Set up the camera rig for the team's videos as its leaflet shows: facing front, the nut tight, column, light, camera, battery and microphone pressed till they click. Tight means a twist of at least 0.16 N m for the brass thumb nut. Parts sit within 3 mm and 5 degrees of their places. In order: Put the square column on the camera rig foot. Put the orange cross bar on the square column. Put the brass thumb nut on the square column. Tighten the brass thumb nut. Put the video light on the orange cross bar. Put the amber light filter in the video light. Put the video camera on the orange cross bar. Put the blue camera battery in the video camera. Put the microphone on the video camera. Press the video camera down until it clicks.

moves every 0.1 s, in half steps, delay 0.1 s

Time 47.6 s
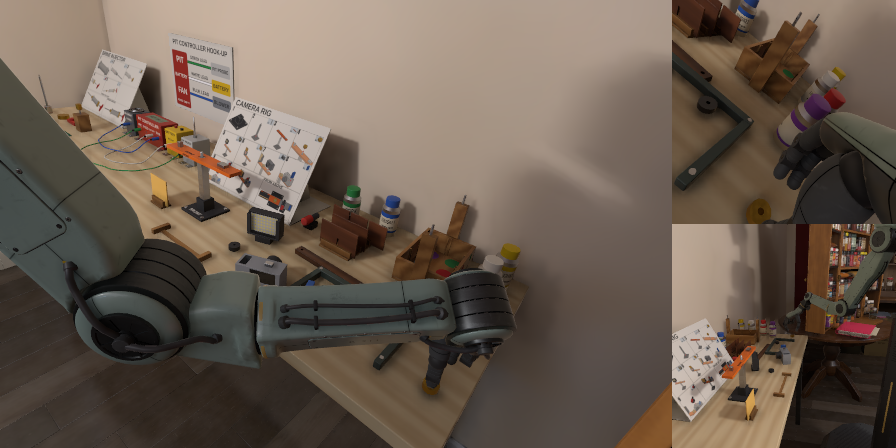C530 R558623353499600501555500584045t520524648i531588650m508589650r487548580e460568320

hold
hold
R498512501499500498500
R496524502t500501500i500499500m500498500
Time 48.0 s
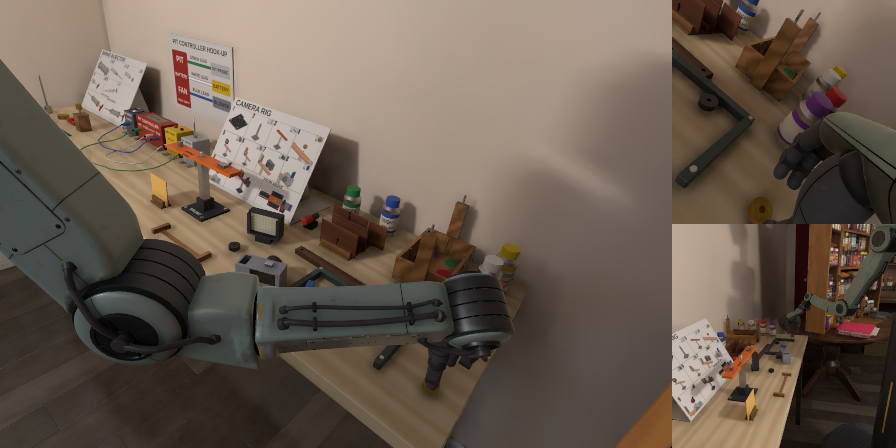C530 R558624353500600500555500584045t520524648i531588650m508589650r487548580e460568320

R496536502t500504500i500495500m500495500
R498540501500502500500m500495500
R498532501t500504500i500495500m500495500
R500520500t499503500i500495500m500495500
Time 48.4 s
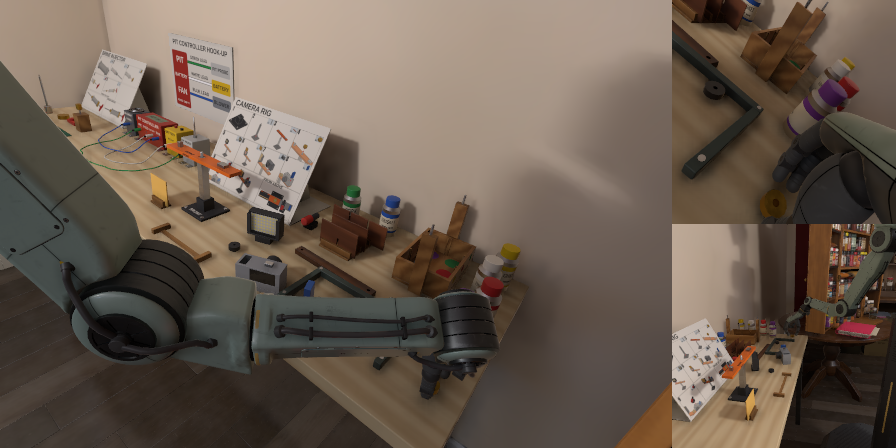C530 R557632353500600500555500583037t520527648i530584650m508584650r487548580e459568320

R500508500t499503500i500495500m500495500
Rt500503500i500495500m500495500
Rt500504500i500495500m500495500
Rt500504500i500495500m500495500
